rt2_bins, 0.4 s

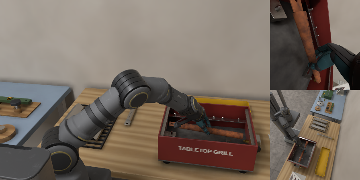R 490 -412 918, 0 -50 -87, 100 0 0, 19, tips 13 23 104, 20 53 105, 6 55 105. Base. Camera -502 -377 1621, 85 23 -47, 23 -97 -4

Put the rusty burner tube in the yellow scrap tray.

0 128 128 187 128 128 128 244 128 131 127 127 127 127 127 127 127 128 128 128
